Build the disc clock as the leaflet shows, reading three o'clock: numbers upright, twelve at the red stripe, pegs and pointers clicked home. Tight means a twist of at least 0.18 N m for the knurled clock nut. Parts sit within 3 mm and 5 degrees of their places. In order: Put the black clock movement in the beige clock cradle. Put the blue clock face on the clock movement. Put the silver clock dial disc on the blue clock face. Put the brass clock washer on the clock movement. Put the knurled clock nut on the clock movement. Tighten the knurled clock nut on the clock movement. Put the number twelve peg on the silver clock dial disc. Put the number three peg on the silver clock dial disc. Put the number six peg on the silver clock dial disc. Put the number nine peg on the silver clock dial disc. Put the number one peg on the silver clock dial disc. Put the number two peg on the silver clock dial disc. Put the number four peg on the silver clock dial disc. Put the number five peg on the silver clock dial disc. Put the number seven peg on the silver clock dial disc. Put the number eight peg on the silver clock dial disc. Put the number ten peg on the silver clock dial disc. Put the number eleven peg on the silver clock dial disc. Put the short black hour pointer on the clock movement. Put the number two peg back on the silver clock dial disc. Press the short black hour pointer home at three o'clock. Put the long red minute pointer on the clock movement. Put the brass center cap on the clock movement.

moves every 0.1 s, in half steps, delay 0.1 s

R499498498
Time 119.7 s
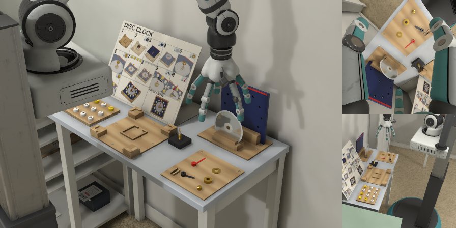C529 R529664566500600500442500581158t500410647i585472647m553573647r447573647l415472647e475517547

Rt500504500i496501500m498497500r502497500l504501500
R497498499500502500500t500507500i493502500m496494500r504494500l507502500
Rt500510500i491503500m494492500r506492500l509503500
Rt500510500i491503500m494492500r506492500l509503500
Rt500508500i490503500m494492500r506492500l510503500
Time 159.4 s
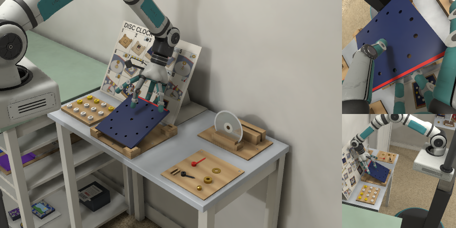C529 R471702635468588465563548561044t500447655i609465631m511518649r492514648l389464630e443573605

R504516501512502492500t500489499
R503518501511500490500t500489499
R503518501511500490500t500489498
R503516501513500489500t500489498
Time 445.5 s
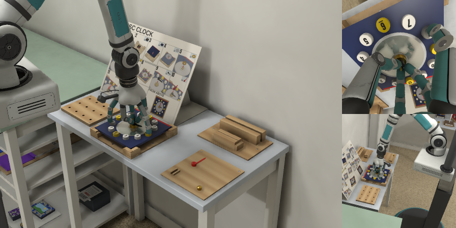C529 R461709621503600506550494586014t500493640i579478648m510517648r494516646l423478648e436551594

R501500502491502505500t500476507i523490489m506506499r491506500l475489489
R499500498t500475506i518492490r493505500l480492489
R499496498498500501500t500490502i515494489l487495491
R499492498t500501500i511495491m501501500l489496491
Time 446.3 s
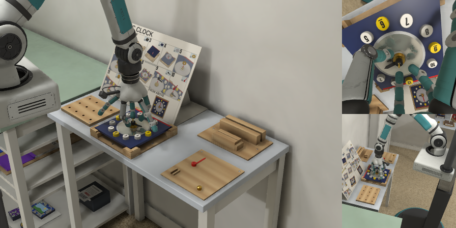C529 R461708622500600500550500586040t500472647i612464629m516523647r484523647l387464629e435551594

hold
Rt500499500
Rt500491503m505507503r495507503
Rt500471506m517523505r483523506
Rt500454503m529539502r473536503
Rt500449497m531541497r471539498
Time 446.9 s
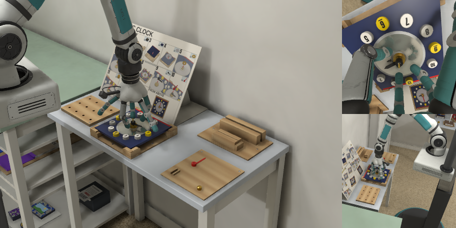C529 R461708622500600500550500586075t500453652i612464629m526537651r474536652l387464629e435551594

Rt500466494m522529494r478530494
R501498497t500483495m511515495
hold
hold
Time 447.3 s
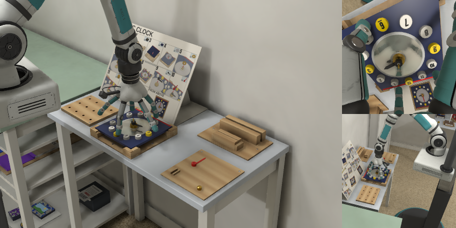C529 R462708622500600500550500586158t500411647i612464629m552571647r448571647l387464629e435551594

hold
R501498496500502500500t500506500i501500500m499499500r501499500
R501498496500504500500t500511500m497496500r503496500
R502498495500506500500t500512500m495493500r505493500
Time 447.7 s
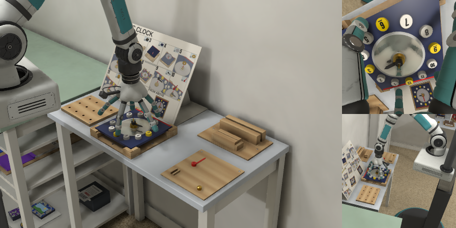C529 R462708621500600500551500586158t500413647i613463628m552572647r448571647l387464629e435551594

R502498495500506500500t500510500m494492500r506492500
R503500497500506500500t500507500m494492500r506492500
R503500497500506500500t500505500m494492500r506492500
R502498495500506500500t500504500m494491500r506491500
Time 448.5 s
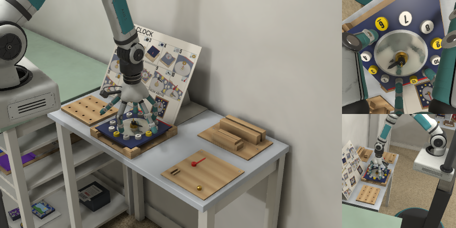C529 R463708621500600500559500581113t500432647i613464629m537551647r463551647l387464629e436551594

R502498495500506500500t500507500m494491500r506491500
R502498495500506500500t500508500m493491500r507491500
R503498497500506500500t500508499m493490498r507491498
R503500497502504499500t500508499m493490494r507490494
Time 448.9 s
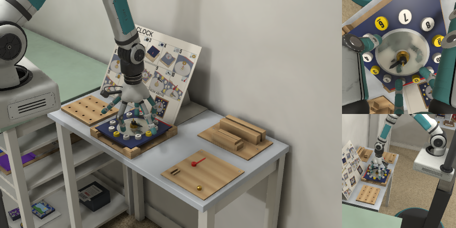C529 R464708620500600500563500578089t500442647i613464629m529540647r471540647l387464629e437551593

R502500495502504499500t500509500m493490491r507490491
R502498495500506500500t500510500m494492489r506491489
R502498495500506500500t500511496m494492491r506492491
R502498495500506500500t500511493m494492495r506492495
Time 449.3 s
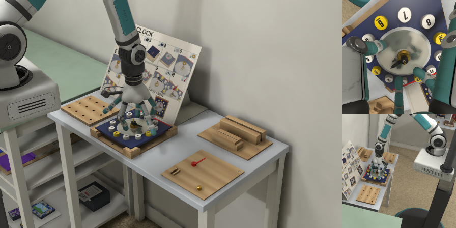C529 R465708620500600500566500575061t500454646i613464629m520528636r480528636l387464629e437551593

R502498495500506500500t500511490m497497498r502497498
R503498497500506500500t500510490m498497499r502497499
R503500497500506500500t500510493
R502500495500506500500t500506499m498498499r502498499
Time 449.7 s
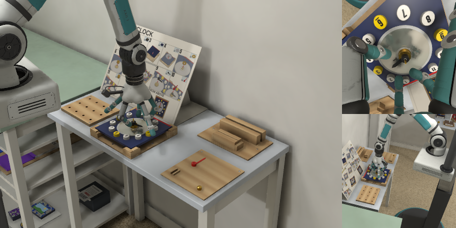C529 R465708619500600500569500572042t500468634i613464629m516523633r484522633l387464629e437551593

R502498495500506500500t500505500i497501502m494492496r506492496l503501503
R502498495500506500500t500495501i499500500m499499500r501499500l500499500
R502498495500506500500t500499498i501499499m501501501r499501501l500500499
R502498495500506500500t500504498i502499498m502502501r498502501
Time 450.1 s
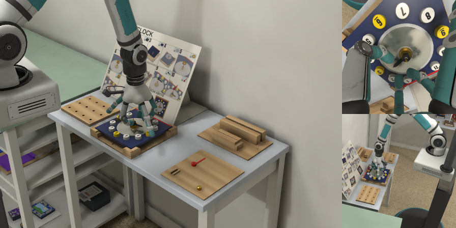C529 R466709619500600500572500569034t500470634i611464630m513519631r487518631l388463630e438551592

R503498497502506499500t500504499m501502501r499502501l499500499
R503498497502504499500
R502500495500504500500l498499498
Rl496499496
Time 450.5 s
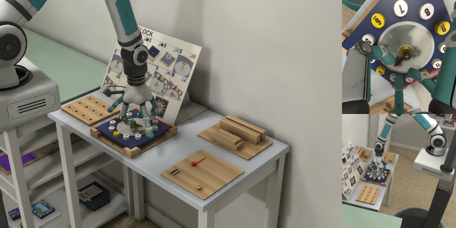C529 R466709618500600500575500566035t500474633i612463629m515521632r485521632l390464632e438551592

R501500497500502500500
R499502498
hold
R499502498
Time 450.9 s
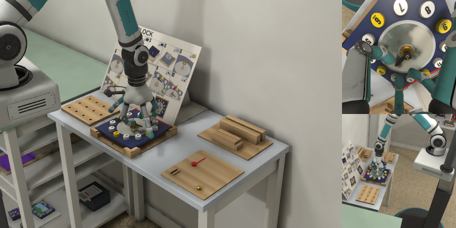C529 R467709618500600500576500565035t500474633i613463629m515521633r485521633l389464631e439552592

R499502498
R499504498
R499504498
hold
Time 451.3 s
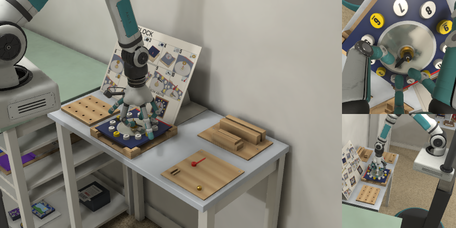C529 R467710618500600500576500565035t500474633i613463629m515521633r485521633l389464631e439553593

R501502497
R501504496
R499506496
R499506498
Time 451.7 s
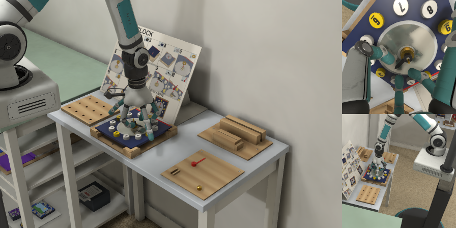C529 R467711618500600500576500565035t500474633i613463629m515521633r485521633l389464631e440554593

R500506500
R499508498
R499508498
R499506498
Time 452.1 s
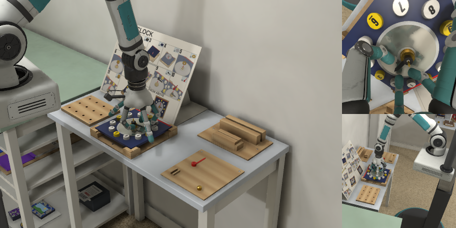C529 R467713618500600500576500565035t500474633i613463629m515521633r485521633l389464631e440555594

R499504496
R499502496
hold
hold
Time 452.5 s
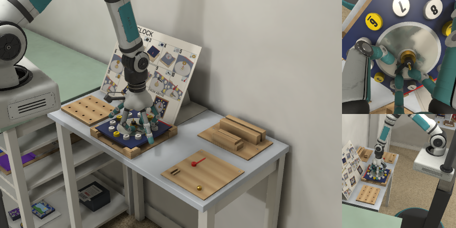C529 R467714618500600500576500565035t500474633i613463629m515521633r485521633l389464631e441556594

R499504498t500502500m499498500r501499500l498499498
R499508498t500505500m498496500r503496500
R499508498t500505500m497496500
R499508496t500505500m497496500r502496500
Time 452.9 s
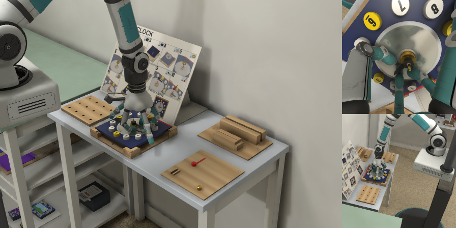C529 R467715618501600500576499565030t500477633i613463629m514519633r486519632l389464631e441556594

Rt500504500m497496500r502496500
R496508495t500504500m497496500r502497500
Rt500505500m497496500r502497501
Rt500505500m497496500r503497500
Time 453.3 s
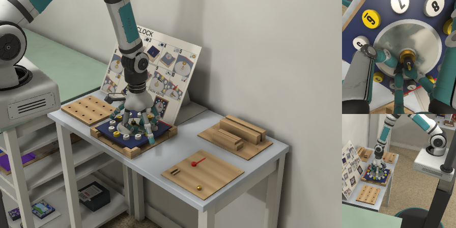C529 R467715619502600500576498565020t500483633i613463629m510514633r487517632l389464631e441557595

Rt500505500m497496500r503497500
R496508495t500505500m497496500r502496500
R499504496t500505500m497496500r501496500
Rt500504501m498496501r502496501
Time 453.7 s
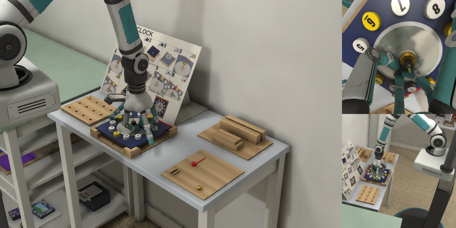C529 R467716618501600500576499565008t500490632i613463629m506509632r491513632l389464630e441557595

Rt500498501m501500501r502496501
Rr503496500
Rt500504498i500500501m498497498r502498498
Rt500512492i497501503m493492493r505494494l501500501
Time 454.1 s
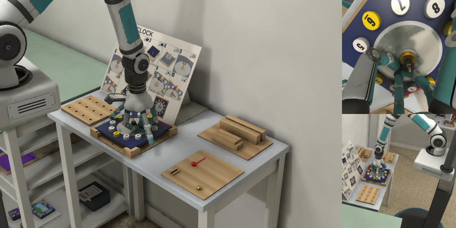C529 R467716618500600500576500565006t500489632i613463629m506508632r493510632l389464630e441557595

Rt500518485i494502505m490487487r508489488l504501504
Rt500517484i494502505m489487486r509488487l507502506
Rt500516485i494502505m490487487r509488488l507503506
Rt500514487i494502505l506502505
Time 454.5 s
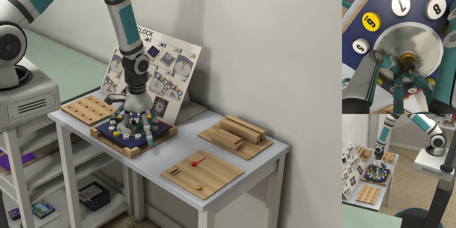C529 R467716618500600500576500565000t500495629i609465632m505505629r493506629l394466636e442558595

Ri496501503r509491490l505502504
R499500496t500505493i497501502m495495494r505497495l501500500
R498498494t500489500i502499499m505508500r496509500l495498496
R495498493t500478503i504498496m511517503r492515503l491497493
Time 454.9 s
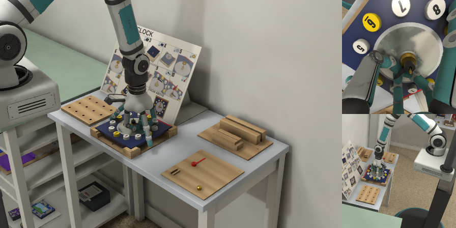C529 R466716618500600500576500565000t500493629i609465633m505505629r493507628l398467639e442557595

R495498493t500479504i504498496m509515503r491516504
Rt500485503m508513503r492512504l495499496
Rt500491502m505508502r493510503l496499497
Rt500493501i501500500r493509503l496499496
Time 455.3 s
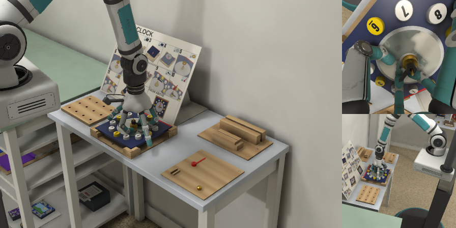C529 R465716617500600500576500565035t500473632i612463629m515522632r487519630l391465633e441557595

R504500499t500495501m503503501r492509504
Rt500495502m501501501r494506504
Rt500502500i497501503m499497499r498501501l498499498
R504500499t500507498i495502505m496494497r501498499l501500500
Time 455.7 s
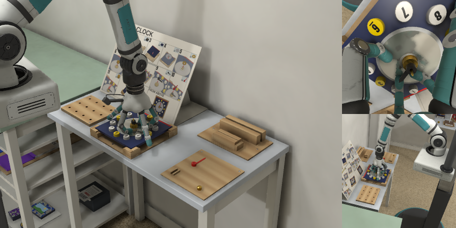C529 R465716617500600500576500565039t500469632i613463629m516523632r486520630l391465633e441557595

Rt500509496i494502505m495493496r502496498l503501503
Rt500508496i493502506r501498499l505502504
R501498497t500496502i501500499m503505503r494507505l493498493
Rt500494504i505498495r492509506l492497493
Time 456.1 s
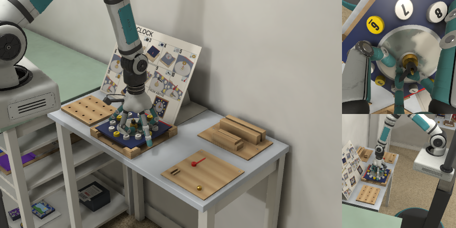C529 R466716617500600500576500565028t500477629i608465633m513518629r488517629l395466636e441557594

Ri506498494r491510506
Ri504499496r491510505
Ri501500499r491510505
Rm501501500
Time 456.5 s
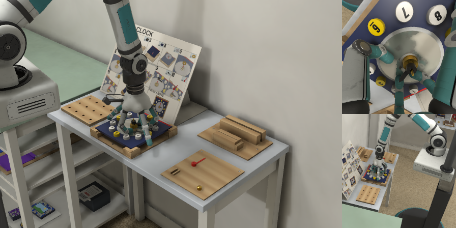C529 R465716617500600500576500566038t500471632i613463629m516523632r486521631l387463629e441557595

Rr490510505
hold
Rr489511504
R508498499r489511504
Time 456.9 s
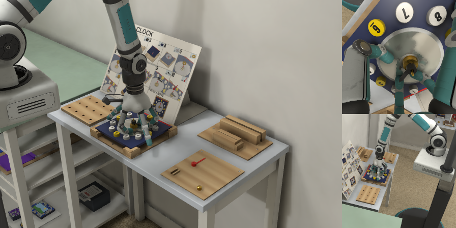C529 R465716617501600500575500566040t500471632i613463629m517524632r485522632l387463629e441557595

R509496497t500499500r489511505
R513496495
R514496493r488510505
R514496493r487510505
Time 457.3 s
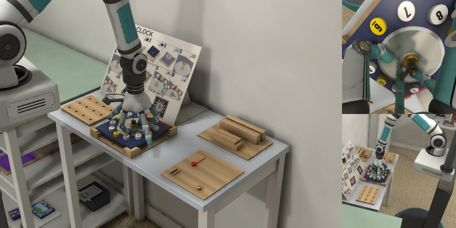C529 R466715616501600500575500566041t500470633i613463629m517524632r487523632l387463629e441556594

R514498493t500501500r485510505
R513502493
Rr484509505
Rr488506504
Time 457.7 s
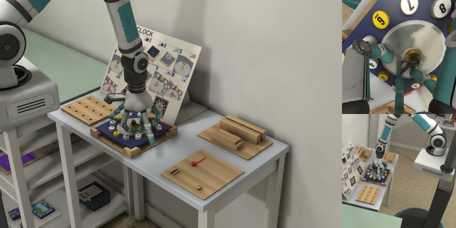C529 R468714616502600500575498566045t500471632i613463629m517524632r480528634l387463629e441555593

Rr491504504
Rr505496499
Rr506494498
Rr507493497
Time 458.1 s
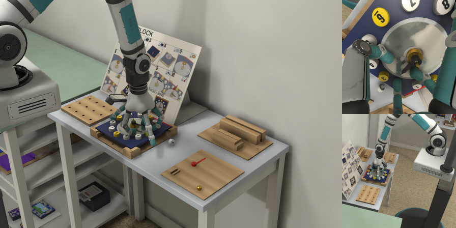C529 R468715615500600500576500565047t500472633i613463629m517524632r476528635l387463629e442556593

Rr506495497
Rr507496497
Rr507496497
Rr508496497
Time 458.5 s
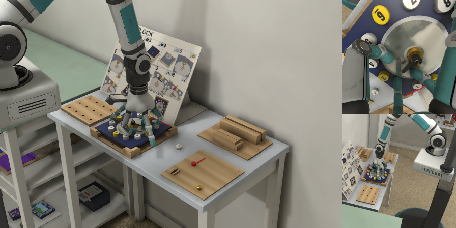C529 R468715615500600500576500565045t500471633i613463629m517524632r478526635l387463629e442556593

Rr508496496
R497494499r506497497
R499484498r499500500
R499472498
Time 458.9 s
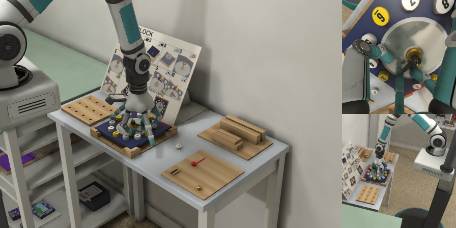C529 R468714616500600500576500565040t500471633i613463629m517524632r485522631l387463629e441555592

R499460498
R499454498r499501501
R499454496
R501466497
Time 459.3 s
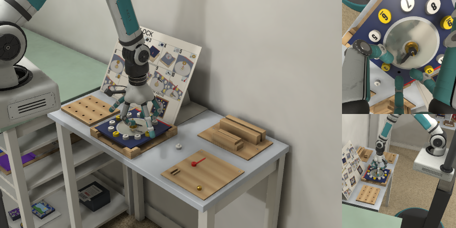C529 R468705616500600500576500565041t500471633i613463629m517524632r483523632l387463629e437548589

R501482497
hold
hold
hold
Rt500494505i497501503m504504505r496505505l503501502
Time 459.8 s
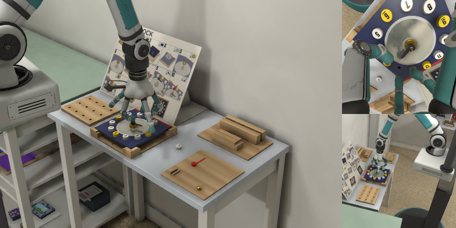C529 R468703616500600500576500565041t500471633i613463629m517524632r483523633l387463629e437547588

Rt500477513i489504509m514519514r486519514l511504509
Rt500457516i480506515m523532516r476532516l520507514
Rt500450509i477507515m528539509r472539509l522507514
Rt500466501i482506509m523532500r476532500l517506509
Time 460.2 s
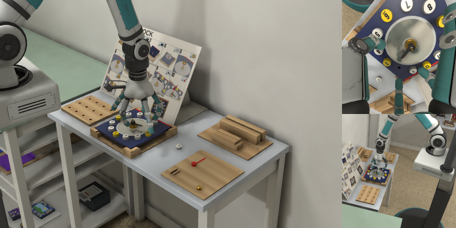C529 R468703616500600500576500565119t500430650i596469642m539554649r461553650l405469642e437547588

Rt500480497i490503505m514519497
hold
Rr498503499
hold
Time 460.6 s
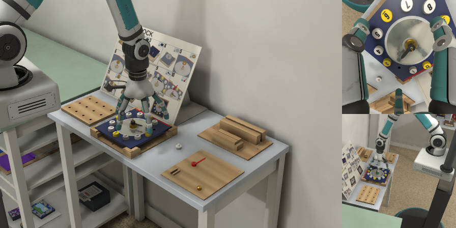C529 R468703616500600500576500565158t500410647i586472647m553572647r447572647l414473646e437547588

Ri500500499m499498500r502498500l503501500
Ri494502502m492489504r508489504l512503504
Ri481506506m488484505r512484505l519506505
Ri481506505m488484504r512484504l519506504
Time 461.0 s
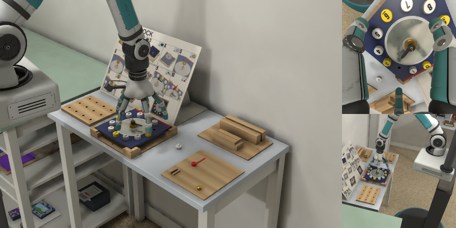C529 R468703616500600500576500565149t500410647i580474649m546564650r454564649l424475649e437547588

Ri481506504m488483503r512484503l519506503
Ri482506502m488483501r512484501l519506501
Ri485505501m490486500r510486500l517506500
Ri488504500m493490499r508490499l513504499
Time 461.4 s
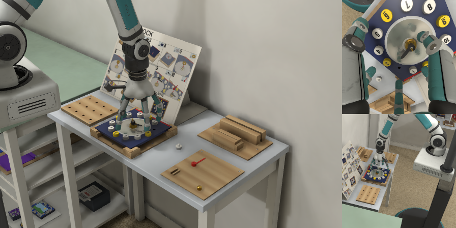C529 R468703616500600500576500565116t500410647i557481653m532544652r468544652l447483652e437547588

Ri491503499m495493498r506492498l510503498
Ri493502499m496494498r504494498l507502498
Ri494502498m496495497r504495497l506502497
Ri495502498m496495497r503495497l506502497
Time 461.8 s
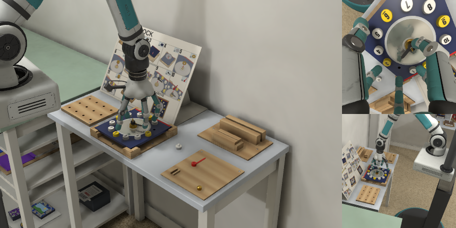C529 R468703616500600500576500565103t500410647i547485652m526536650r474536649l458486649e437547588

Ri495502498m497496497r503496497l505502497
Rt500504500i495502497m498497498
Rt500517503i495502497
Rt500537506i495502497
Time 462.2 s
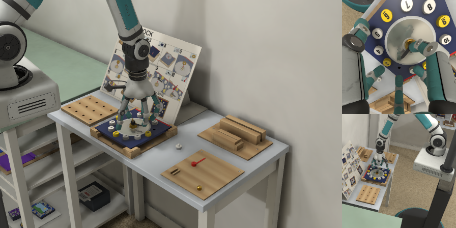C529 R468703616500600500576500565092t500416648i540487648m523532647r477532647l463488646e437547588

Rt500530505i497501498
Rt500537498
Rt500540490
Rt500538487
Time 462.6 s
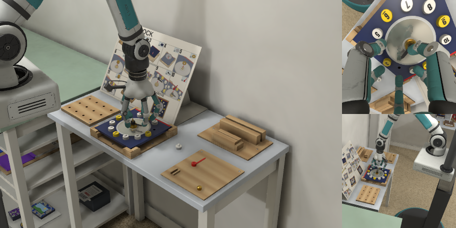C529 R468703616500600500576500565060t500464649i537488647m523531647r477532646l463488646e437547588

Rt500531485
Rt500525486
Rt500521487
Rt500519487
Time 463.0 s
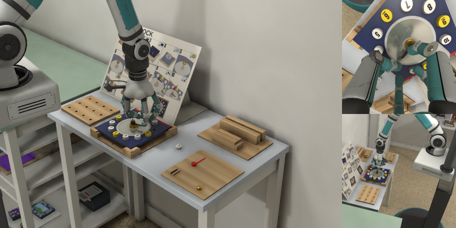C529 R468703616500600500576500565037t500501631i537488646m523531647r477532646l463488646e437547588

Rt500517486
Rt500516481
R501500496t500513481
R514500486506492492500t500510485
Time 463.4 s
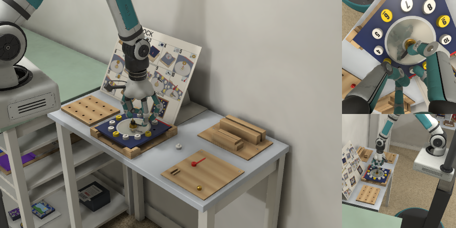C529 R468703615500600500576500565051t500522610i537488646m523531647r477532646l463488646e437547588

R527502475510486481500t500505490
R525502474510486481500t500502493
R515500482508490487500
R511500490509492490500
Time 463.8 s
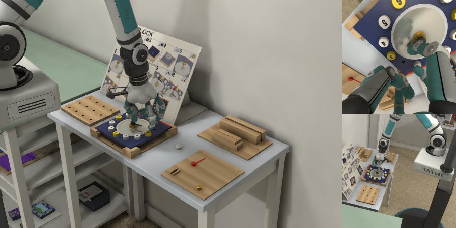C529 R473703611511599507568487572054t500527599i537488646m523531647r477532646l463488646e438546585

R509500490509492490500
R514500485507492489500
R515500482507492489500t500500501
R516502484511490488500
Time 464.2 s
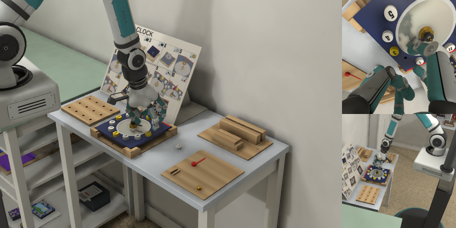C529 R476704609519597513563478575054t500527599i537488646m523531647r477532646l463488646e440546583

R522504477522484484500t500501501
R529506468531480479500
R533506463538482476500t500500501
R538506463543486476500
